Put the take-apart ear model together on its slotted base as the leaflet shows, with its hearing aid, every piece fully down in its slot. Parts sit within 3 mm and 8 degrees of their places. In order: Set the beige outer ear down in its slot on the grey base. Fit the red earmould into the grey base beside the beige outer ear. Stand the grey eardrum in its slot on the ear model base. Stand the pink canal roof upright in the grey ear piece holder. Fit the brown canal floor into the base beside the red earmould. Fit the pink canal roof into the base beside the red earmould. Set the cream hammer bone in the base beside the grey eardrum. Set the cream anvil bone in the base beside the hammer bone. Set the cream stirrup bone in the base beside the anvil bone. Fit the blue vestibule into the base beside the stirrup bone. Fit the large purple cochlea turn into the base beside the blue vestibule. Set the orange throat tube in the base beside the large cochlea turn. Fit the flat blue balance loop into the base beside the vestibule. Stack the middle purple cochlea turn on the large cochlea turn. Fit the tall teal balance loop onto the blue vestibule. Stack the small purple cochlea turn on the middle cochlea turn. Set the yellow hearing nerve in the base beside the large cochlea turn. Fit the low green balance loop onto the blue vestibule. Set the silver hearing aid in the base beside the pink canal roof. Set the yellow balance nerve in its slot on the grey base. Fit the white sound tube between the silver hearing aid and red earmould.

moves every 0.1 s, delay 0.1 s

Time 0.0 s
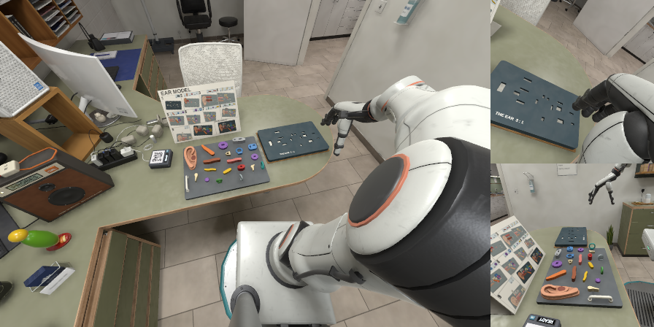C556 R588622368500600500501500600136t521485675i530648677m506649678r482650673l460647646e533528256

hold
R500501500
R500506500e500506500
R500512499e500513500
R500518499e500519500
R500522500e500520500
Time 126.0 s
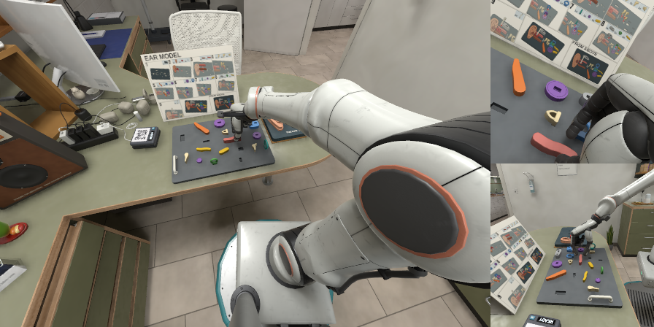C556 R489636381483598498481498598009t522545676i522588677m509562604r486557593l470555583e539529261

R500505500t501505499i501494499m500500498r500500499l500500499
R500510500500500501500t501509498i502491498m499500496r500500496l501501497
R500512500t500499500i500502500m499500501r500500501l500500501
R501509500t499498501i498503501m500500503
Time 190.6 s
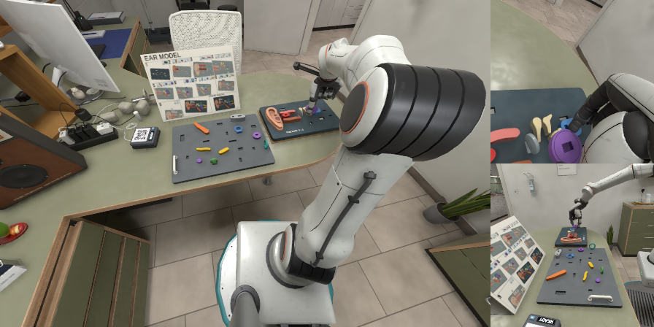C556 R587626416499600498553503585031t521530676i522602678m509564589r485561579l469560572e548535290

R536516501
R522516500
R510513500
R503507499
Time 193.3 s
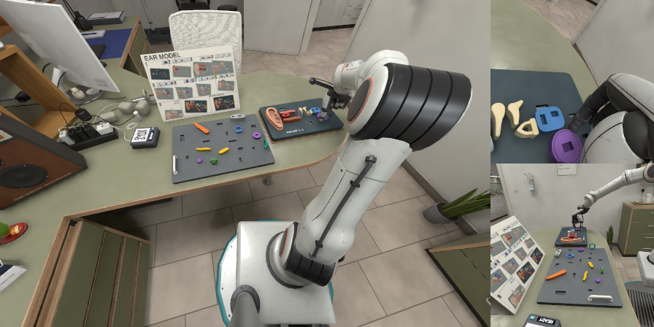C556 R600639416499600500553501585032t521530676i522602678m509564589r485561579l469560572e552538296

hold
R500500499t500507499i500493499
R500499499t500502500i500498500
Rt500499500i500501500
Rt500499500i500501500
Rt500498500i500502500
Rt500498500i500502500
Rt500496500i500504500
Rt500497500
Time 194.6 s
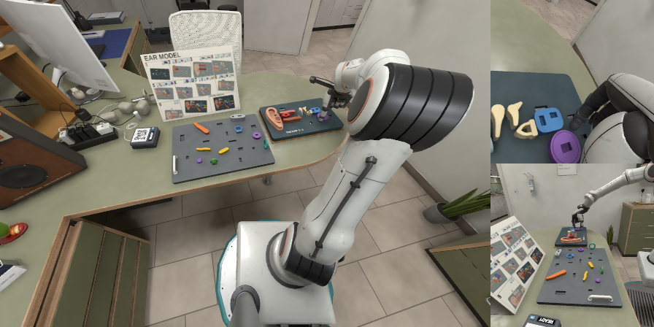C556 R600636416499600499553501585035t521527677i521606678m509562595r486559584l469558577e552537294

R490477498t500505500i500494500
R480477497500500499500t500504500i500495500
R467483495500501499500t500504500
R456490494t500504500
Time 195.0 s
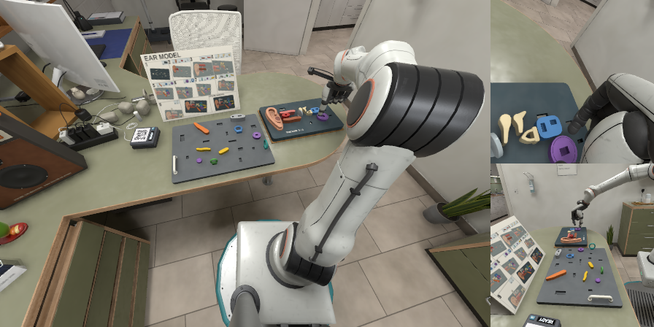C556 R589627415500600500554500584025t521534677i522598678m508562605r486557593l470556584e548535290

R449496494500501500500i500495499m500500499
R446499493500501500500t501506499i501492498m500500496r500500497l501500497
R445500493500501501500t500501500i499500500m500500501r500500501l501500500
R445499493500501501500m500500502
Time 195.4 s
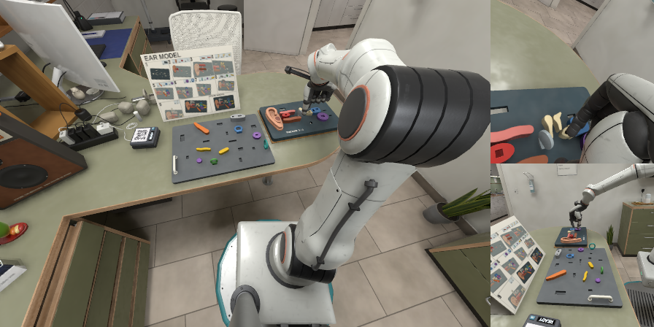C556 R566627413500600501555499583019t521538676i522595678m509561604r486557593l470556583e542532284

R445500493499502501500i499504501l500500502
R445499493
R446500493499501500500t500499500
R445500494
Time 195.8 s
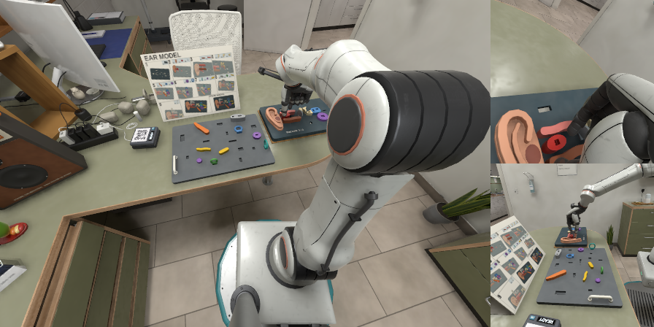C556 R543627410501600501557499582022t521536677i522597678m509561605r486557594l470556585e537531281

R445500494500501501500
R446500493
R446499493499501501500
R445499494499501501500
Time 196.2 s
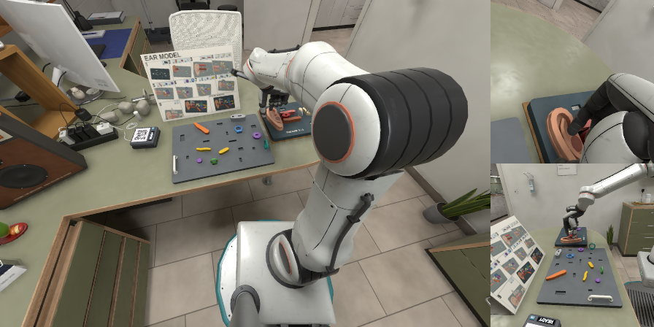C556 R522626408501600501559498581022t521536676i522597678m509561605r486557594l470556585e533532282

R445500494499501501500
R445500493499501501500
R446500493500501501500
R446500493500501501500
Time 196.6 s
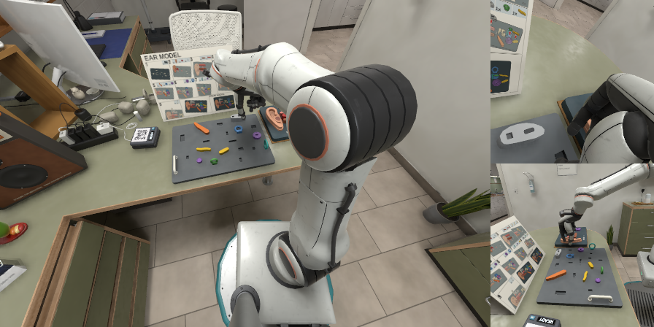C556 R497626406501600501561498579022t521536676i522597678m509561605r486557594l470556585e526534286

R446500493499501501500
R447500494499501501500
R446500494500501501500
R447499494500501501500
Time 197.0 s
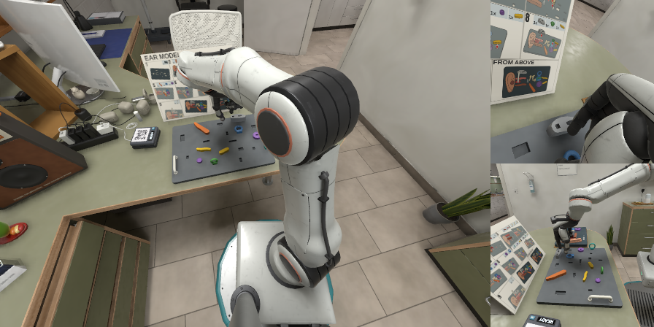C556 R471622400501600501563498578022t521536676i522597678m509561605r486557594l470556585e516533289

R447502493
R449508494500501501500
R456513495
R466517496
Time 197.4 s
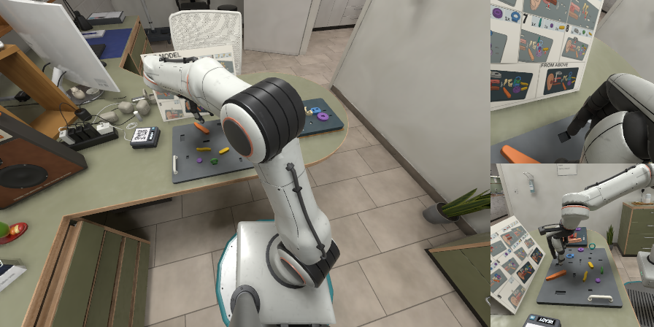C556 R450626398501600501564498577022t521536676i522597678m509561605r486557594l470556585e504540294

R479517497500500501500
R490514498
R498507499500500501500
hold
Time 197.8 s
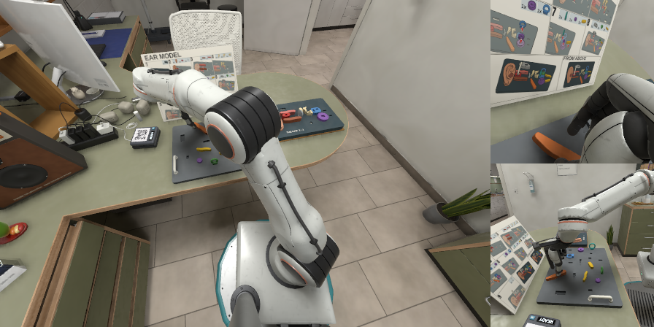C556 R446631397501600501564498576022t521536676i522597678m509561605r486557594l470556585e499544296

hold
hold
hold
R502499499
hold
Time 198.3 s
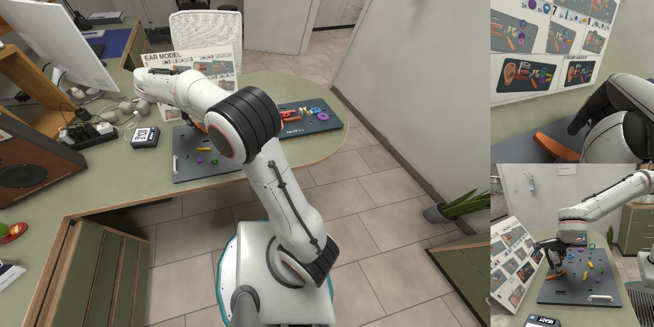C556 R446631398501600501564499576022t521536676i522597678m509561605r486557594l470556585e500543296

hold
Ri500498500
R501499500t500505500i500494500
R501501500
R502506499
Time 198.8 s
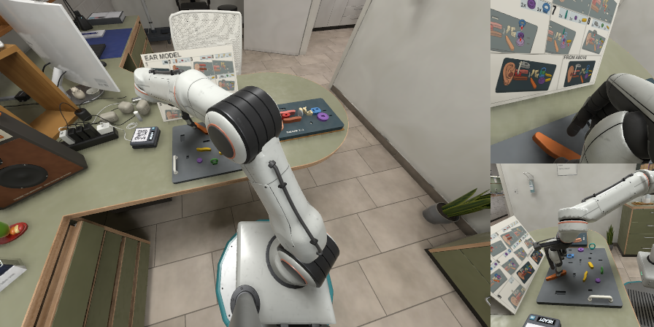C556 R446632398501600501564499576016t521540676i522592678m509561605r486557594l470556585e500544296

R503511498i500496499r500500499
R502511499t500505499i500492498m500500498r500500497l500500498
R501509499t500503500i500497500m499501500r499500500l501500500
R501505499t500503500i501497500
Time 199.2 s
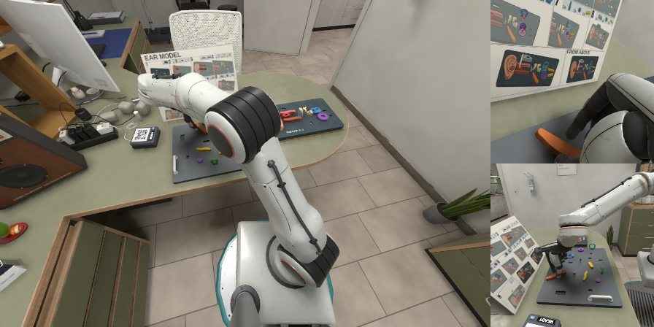C556 R447637397501600501565499576010t522544676i522588678m508562604r486557593l470556584e499544297

R501502499t500502501i501498501l500500501
Rt500503500i501496500
Rt500504500i501496500
Rt499505500i500495500
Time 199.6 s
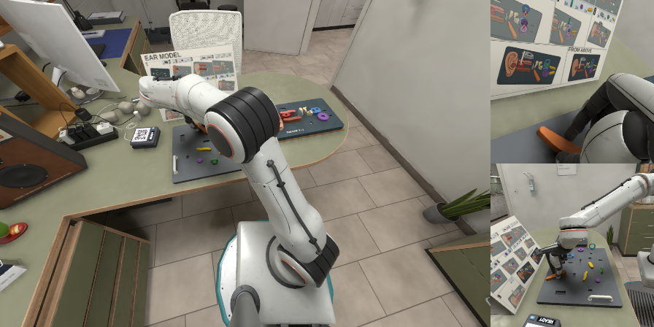C556 R447637397501600501564499576006t522546677i524585678m508562605r485557594l469556585e499544297

Rt500504499i500497499r500500499
Rt501509497i501491497m501500496r500500496l501500497
Rt501514495i501486495l501501496
Rt501514495m501500495r500500496
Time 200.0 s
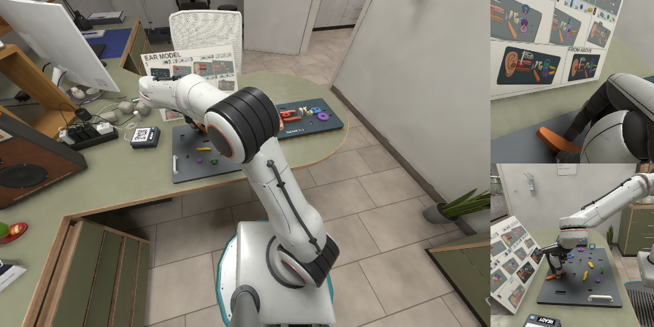C556 R447637397501600501564499576004t521547676i523583678m509563602r486557591l470556582e499544297

R501494499t501515496i501486495m500500496r500500496l501501496
R501488499m500500496r500501496
R502481500t502514496m500500496r500501496l501501497
R505477500499500500500m500500496r500501496l500501497
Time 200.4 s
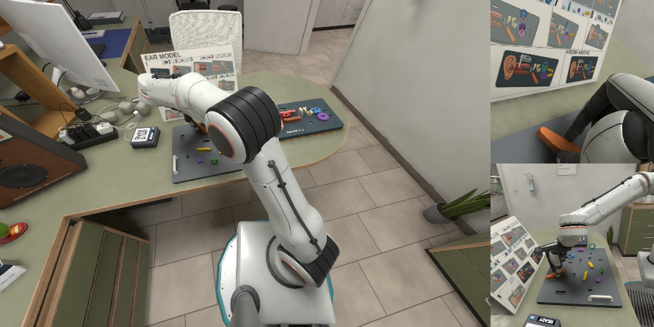C556 R447632398501600501564499576004t521547676i522583678m509563597r486558586l470557578e500543296

R515474500m500500496r500501496l500501497
R526476500m500500496r500501496l500501497
R539482501m500500496r500501497l500501497
R549489502m500500496r500501497l500501497
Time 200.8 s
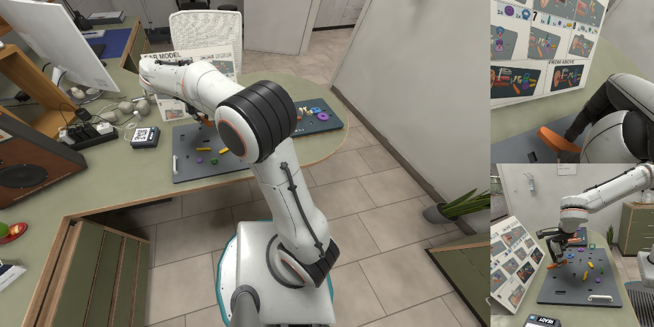C556 R457624398501600500564499576004t521547676i522583678m509563593r486559582l469559574e507538293

R555494502
R557497501m500501498r499502499
R558498501
R557498502
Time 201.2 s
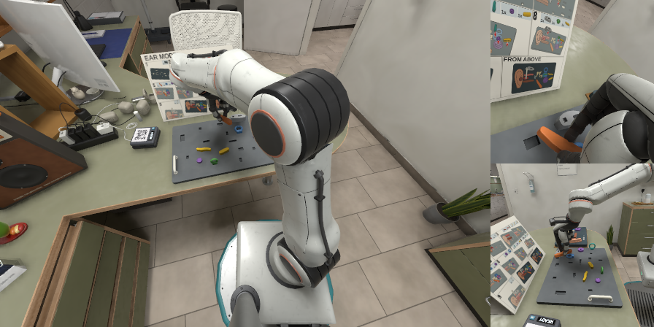C556 R484622399500600500564500577005t521547676i522583678m509564590r485560580l469559572e520531286

R557499502
R557499502
R556499502
R558499502
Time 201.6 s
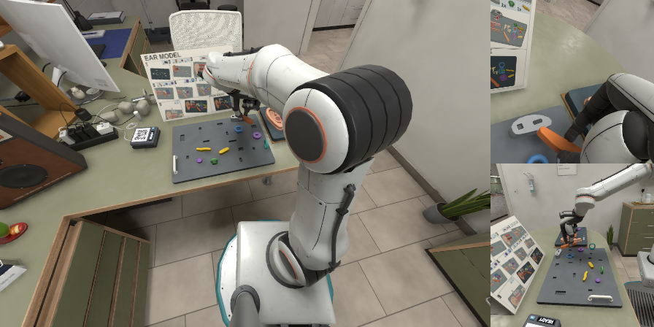C556 R505628403500600500564500577005t521547676i522583678m509564589r485560580l469559572e528533283

R557498502
R557498502
R557499502
R556499502
